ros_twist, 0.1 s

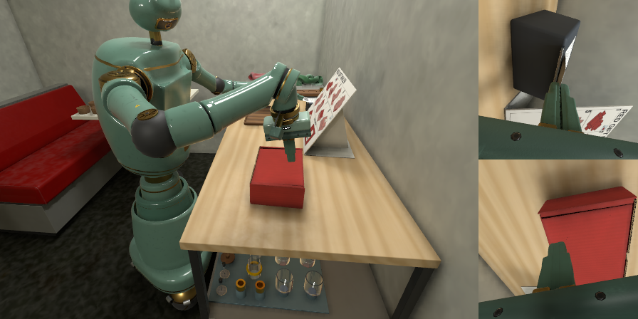R 571 -273 962, 17 16 -97, -99 1 -17, 0. L 641 542 887, 95 -22 -24, 24 -1 97, 0. Base. Camera 542 -886 1300, -16 85 -50, 99 16 -4

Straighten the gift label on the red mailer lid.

right_twist: {linear: {x: 0.000, y: 0.000, z: 0.000}, angular: {x: 0.00, y: 0.00, z: 0.00}}
right_gripper: {position: 0.000}
left_twist: {linear: {x: 0.000, y: 0.000, z: 0.000}, angular: {x: 0.02, y: 0.01, z: 0.01}}
left_gripper: {position: 0.000}
cmd_vel: {linear: {x: 0.000, y: 0.000}, angular: {z: -0.01}}
